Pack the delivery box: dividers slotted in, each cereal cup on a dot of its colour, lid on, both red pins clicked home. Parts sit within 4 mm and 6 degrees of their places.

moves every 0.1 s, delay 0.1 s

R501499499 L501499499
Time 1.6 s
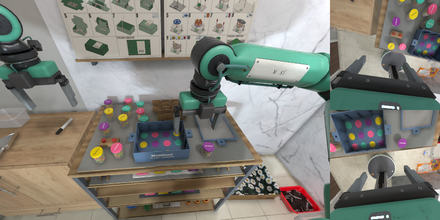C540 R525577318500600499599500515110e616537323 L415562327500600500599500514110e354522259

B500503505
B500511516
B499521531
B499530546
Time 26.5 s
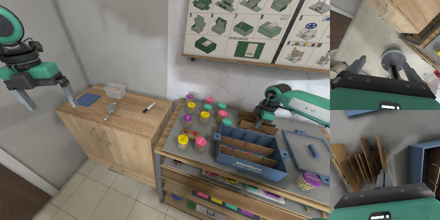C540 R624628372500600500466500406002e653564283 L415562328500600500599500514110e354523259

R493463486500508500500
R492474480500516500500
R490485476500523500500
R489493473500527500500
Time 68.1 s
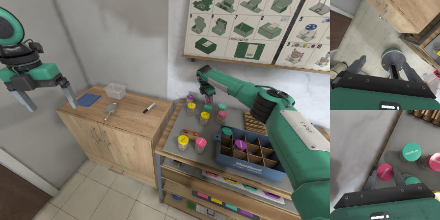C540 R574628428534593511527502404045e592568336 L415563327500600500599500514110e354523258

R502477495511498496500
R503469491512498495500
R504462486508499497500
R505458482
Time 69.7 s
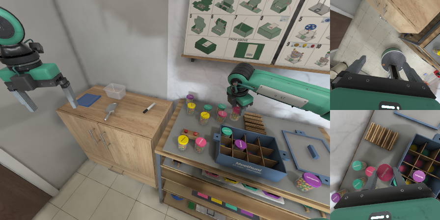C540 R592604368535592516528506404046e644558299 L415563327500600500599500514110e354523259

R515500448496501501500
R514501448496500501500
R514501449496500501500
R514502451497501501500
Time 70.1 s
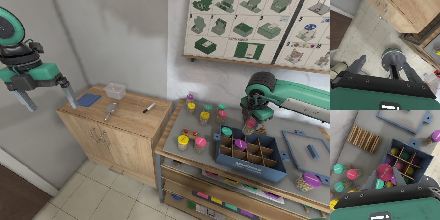C540 R598604346534593512528502404046e654559283 L415563328500600500599500514110e354523259

R510505463498501501500
R506508478498500501500
R502506490
hold
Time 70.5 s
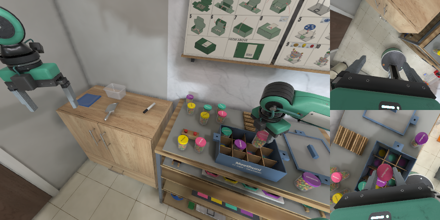C540 R602606335533594509527500404046e657560274 L415563328500600500599500514110e354523259

hold
hold
hold
R500508499
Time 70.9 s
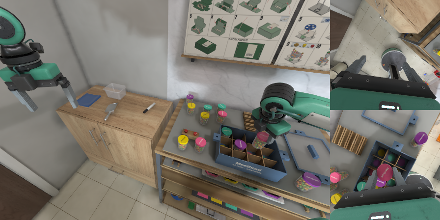C540 R602606335533594509527500404046e657560274 L415563328500600500599500514110e354523259

R500518499
R500526499
R500530499
R500528499
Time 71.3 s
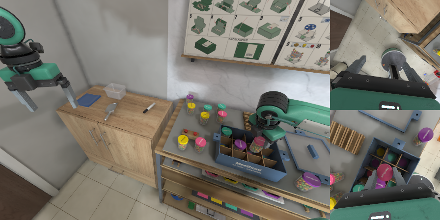C540 R602615335533594509527500404046e658561274 L415563328500600500599500514110e354523259

R500523499
R499516499
R499511499
R500507499
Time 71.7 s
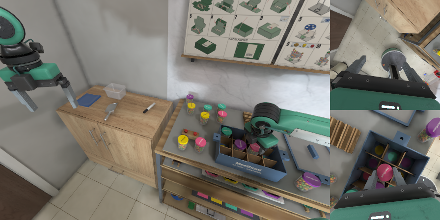C540 R602626335533594509527500404046e657563274 L415563328500600500599500514110e354523259

R500503499
R500501499
R500500499500500500510
R500500499500500500506
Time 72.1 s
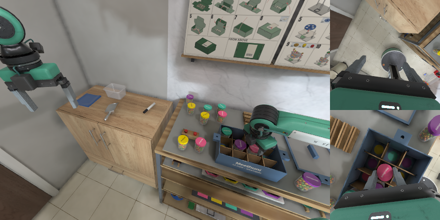C540 R602627335533594509527500404046e657563274 L415563328500600500599500514110e354523259

hold
hold
hold
hold
R500488499
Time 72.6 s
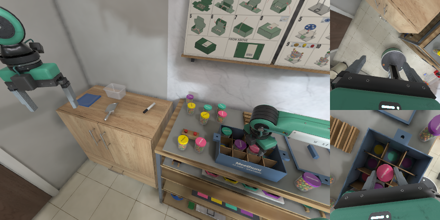C540 R602627335533594509527500404052e657563274 L415563328500600500599500514110e354523259

R498477499
R492471500500500501500
R483472502500500502511e496493515
R467484505499500505500e490495528
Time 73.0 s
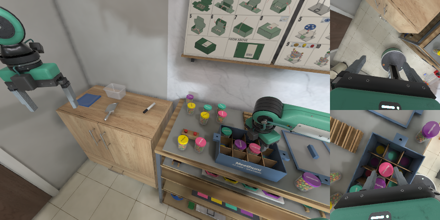C540 R598616335531595509527500404055e656561277 L415563328500600500599500514110e354523259

R452496508498500508500e483499539
R444503509497500509500e480501544
R443504508497500510500
R443504508498500510500
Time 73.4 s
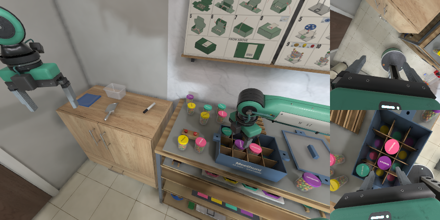C540 R576616339519598505527500404063e648561294 L415563328500600500599500514110e354523259

R443504508498500510500
R444504508498500510500
R447504508498500509500
R460507505498500507500e478505524
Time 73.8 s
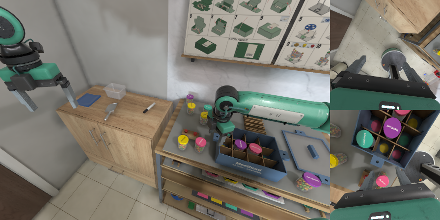C540 R551618343505600501527500404063e636564310 L415563328500600500599500514110e354523259

R475508503499500505500
R489504501
hold
hold
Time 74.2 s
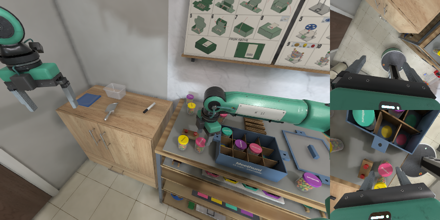C540 R544621344501600500527500404063e632565313 L415563327500600500599500514110e354523259

R501500499
R500500499
hold
hold
hold
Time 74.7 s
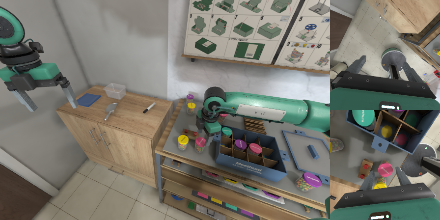C540 R545621344500600500527500404063e632565313 L415563328500600500599500514110e354523259

hold
hold
R501499499
hold
R501499499
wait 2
R501506499
R501513499
R501516499
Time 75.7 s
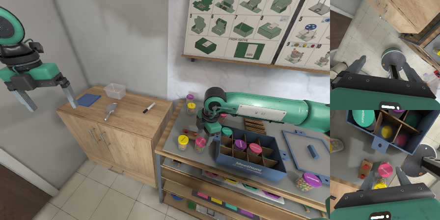C540 R545623344500600500527500404063e632566313 L415563328500600500599500514110e354523259

R501514499
R500508499
R500502499
hold
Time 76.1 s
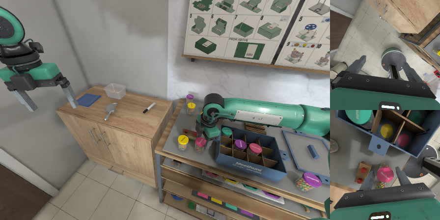C540 R545628344500600500527500404063e632568313 L415563328500600500599500514110e354523259

R501499499500500500481
hold
hold
R500499499
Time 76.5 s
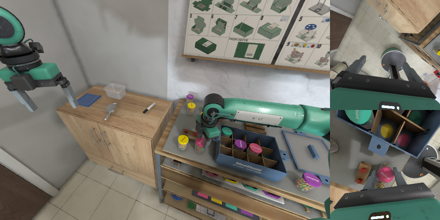C540 R545628344500600500527500404047e632568313 L415563328500600500599500514110e354523259

R500497499
R500489499
R502478498500500500497
R507465495500499500500
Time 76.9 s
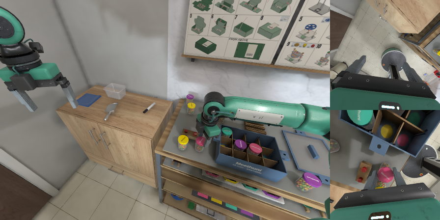C540 R545623343500600500527500404046e633566312 L415563328500600500599500514110e354523259

R513455492500497500500
R523456487500495500500
R533465482500493500500e525485471 Le501500502
R541481478500492500500e529491462
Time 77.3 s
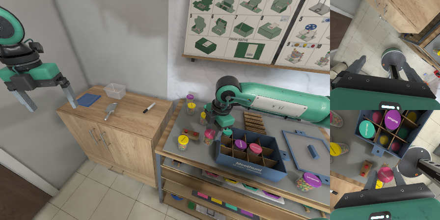C540 R555606339500600500534500406046e641559304 L415563327500600500599500514110e354523259

R543495477500491500500
R534504482499493500500
R521508489499496500500
R508506495
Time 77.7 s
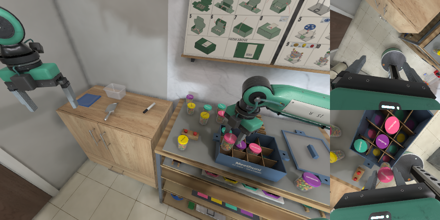C540 R569606332500600500543500410046e651560289 L415563328500600500599500514110e354523259

R501502498
hold
R500499499
hold
hold
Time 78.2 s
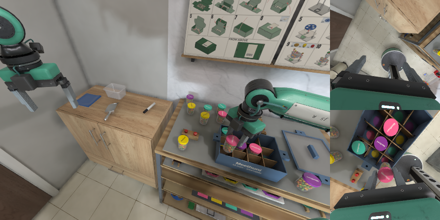C540 R570607331500600500543500410046e651560288 L415563328500600500599500514110e354523259

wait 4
R499499499
hold
hold
hold
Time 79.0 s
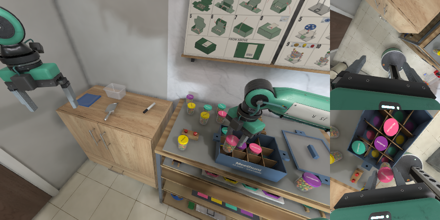C540 R570607331500600500543500410046e651560288 L415563328500600500599500514110e354523259

R500507500
R500516501
R500525501
R500530500
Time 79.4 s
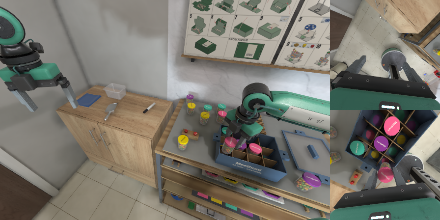C540 R570614332500600500543500410046e651562288 L415563328500600500599500514110e354523259

R500528499
R500522499
R500516499
R500511499
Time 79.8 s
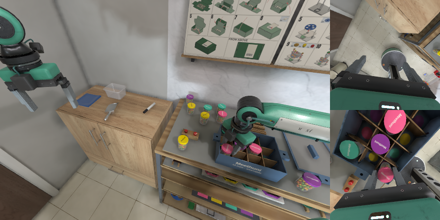C540 R570624332500600500543500410046e651565288 L415563328500600500599500514110e354523259

R500507499
R500504499
hold
R500500499500500500506
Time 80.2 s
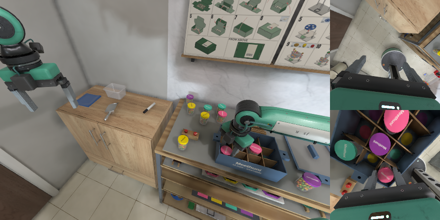C540 R570627332500600500543500410046e651566288 L415563328500600500599500514110e354523259

R500499499
hold
hold
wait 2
R500490499
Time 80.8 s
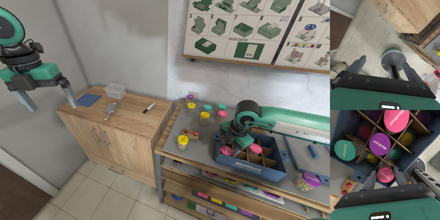C540 R570627332500600499543499410052e651566288 L415563328500600500599500514110e354523259

R499480500
R495473501e497491507
R488472502500500500511e493491514
R474482507e485495528
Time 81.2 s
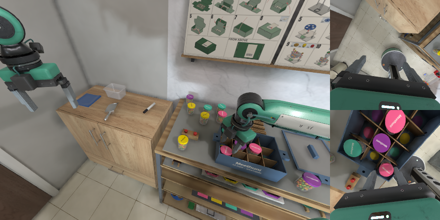C540 R567616333500600500543500410052e650562291 L415563328500600500599500514110e354523259

R461495511
R454502514
R452504514501500500500
R451504514
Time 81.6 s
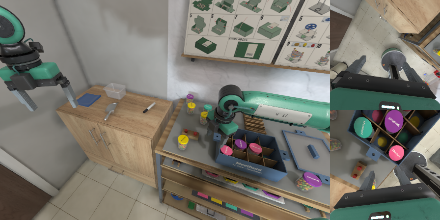C540 R549616338500600500543500410063e636563309 L415563328500600500599500514110e354523259

R452504513
R453504513
R456505513e460502530
R467507510
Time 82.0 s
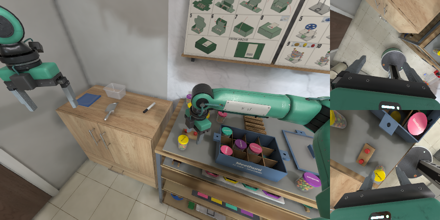C540 R528618344500600500543500410063e618565324 L415563328500600500599500514110e354523259

R480507506
R491504502
hold
hold
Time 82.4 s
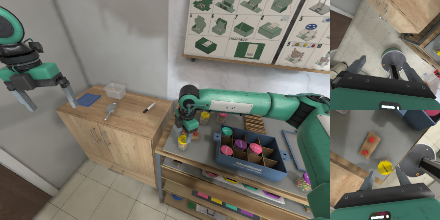C540 R522620346500600500543500410063e613566327 L415563327500600500599500514110e354523259

hold
R501500499
hold
hold
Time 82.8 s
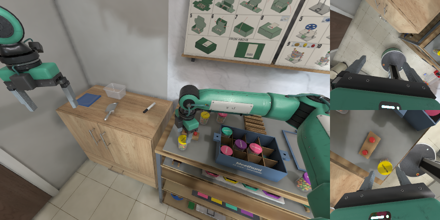C540 R522621346500600500543500410063e613566327 L415563327500600500599500514110e354523259

hold
hold
hold
R501499499
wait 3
R501506499
R502513500
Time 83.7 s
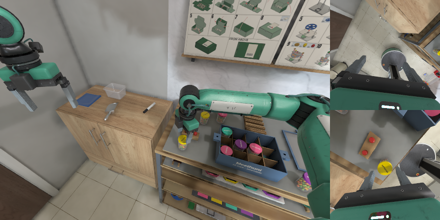C540 R523622346500600500543500410063e614566327 L415563327500600500599500514110e354523259

R502516500
R501514499
R500508499
R500502499
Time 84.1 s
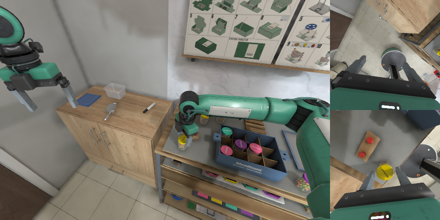C540 R523627346500600500543500410063e614569327 L415563327500600500599500514110e354523259

hold
R501499499500500500481
hold
hold
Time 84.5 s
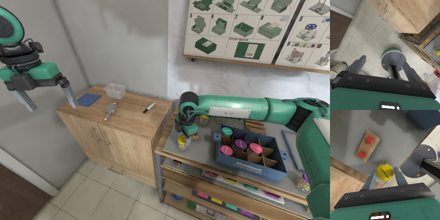C540 R523628346500600500543500410048e614569327 L415563327500600500599500514110e354523259

hold
R500497499
R501489499
R502479499500500500496
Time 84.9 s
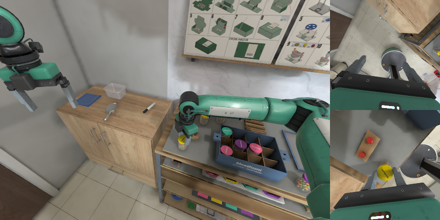C540 R523626346500600500543500410046e614569327 L415563327500600500599500514110e354523259

R508466499500501500500
R515455498500502500500
R525455497500503500500
R535464497500503500500
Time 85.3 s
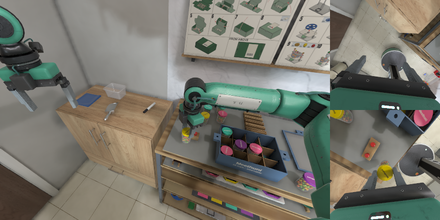C540 R529609346500600500541500409046e619561324 L415563327500600500599500514110e354523259

R545479497500504500500e535489473
R551492497500505500500
R553499497499506500500
R553500496499506499500
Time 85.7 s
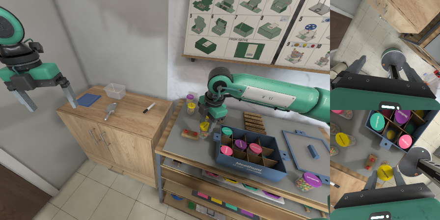C540 R550604346499600500534500406046e636559310 L415563327500600500599500514110e354523259

R553501496500505499500
R550502497500505500500
R537505497500504500500
R523507498
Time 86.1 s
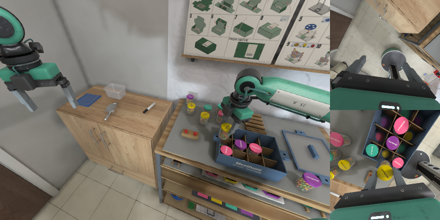C540 R570605345499600500527500404046e648560294 L415563328500600500599500514110e354523259

R510505499
hold
hold
hold
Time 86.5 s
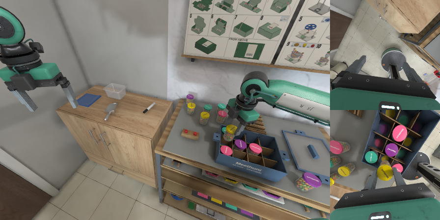C540 R573607345500600500527500404046e649561292 L415563328500600500599500514110e354523259

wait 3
R499499499
hold
R499499499
hold
hold
R501507499500499500500
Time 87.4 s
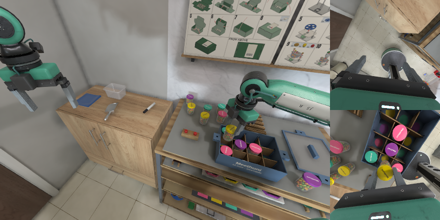C540 R573607345500600500527500404046e649561292 L415563328500600500599500514110e354523259

R502516498500498500500
R502525498
R501530499e500504500
R501528499
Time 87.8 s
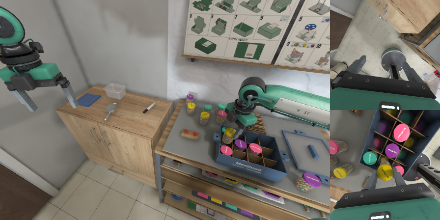C540 R573615345500600500528500404046e649563291 L415563328500600500599500514110e354523259

R500521500
R499513499
R498508499
R499505499
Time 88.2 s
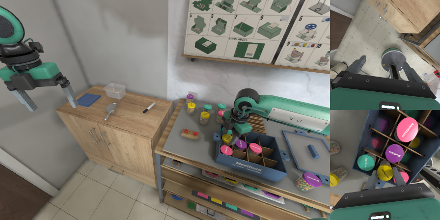C540 R573624345500600500528500404046e649564291 L415563328500600500599500514110e354523259

R500505499
R500504499
R500503499
hold
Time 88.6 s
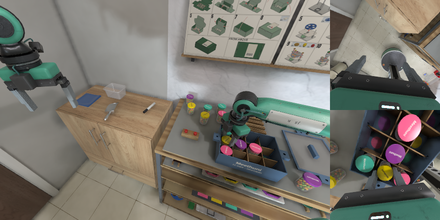C540 R573626345500600500528500404046e649565292 L415563328500600500599500514110e354523259

R500500499500500500510
R500499499500500500506
hold
hold
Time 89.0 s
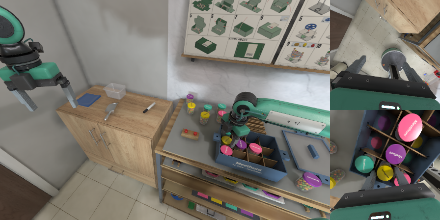C540 R573626345500600500528500404052e649565292 L415563328500600500599500514110e354523259

hold
hold
R500490499
R499479500
R497472505
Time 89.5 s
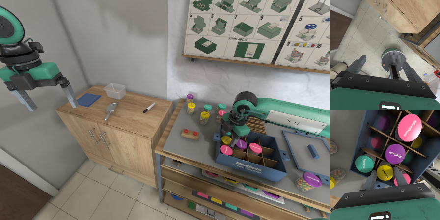C540 R573624345500600500528500404052e649564292 L415563328500600500599500514110e354523259

R494471512500499500511
R487481526500498500500
R480494538500497500500
R477501545500497499500
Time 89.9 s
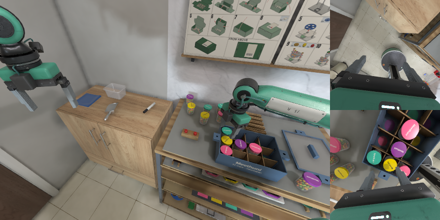C540 R569614354500600500530500405063e643563302 L415563328500600500599500514110e354523259

R477502546501497499500e468500538
R477502546501497500500e466499536
R477502546501497500500e466500533
R477503546501497500500
